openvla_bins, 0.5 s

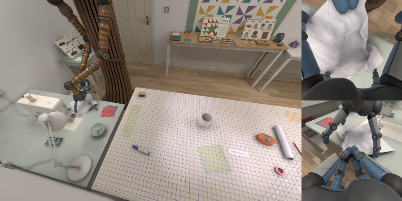R -730 -91 1373, 38 88 -29, -73 48 50, 0, tips 0 -9 183, 12 -2 184, -2 8 183, -14 1 182. L -694 22 1319, 12 54 83, 56 -73 39, 195, tips 0 137 159, 138 0 162, 1 -139 161, -138 0 162. Base. Camera 1811, -4 -65 -76

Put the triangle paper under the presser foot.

132 147 114 132 131 133 0 128 128 128 128 128 128 128 128 128 128 128 128 124 149 111 126 127 129 255 128 128 128 128 128 128 128 128 128 128 128 128 128 128 128
